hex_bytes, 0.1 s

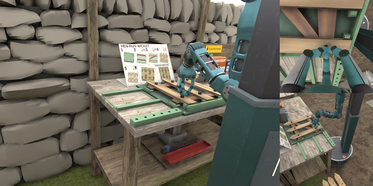R 251 324 920, 0 100 1, 4 1 -100, 0, tips 0 -8 153, 7 4 153, -6 4 153. Base. Camera 388, 2 35 94, 100 -6 0

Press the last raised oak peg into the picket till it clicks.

7FD801805800800800B1B80088D7667737B370C88D7A670C800800800
